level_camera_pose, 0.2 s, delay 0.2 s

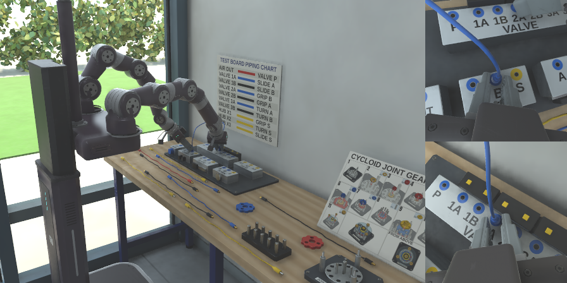R 41 704 2033, 13 76 63, 98 0 -20, 19. L -113 706 2031, 63 77 14, 22 0 -98, 19. Base. Camera 1517, 0 31 95, 100 -1 0
R510676758513576563598500480019 L472677758563577514522500402019 B500500500

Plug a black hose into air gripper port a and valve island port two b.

R509669754513577563598499480019 L467670757561578513520501402019
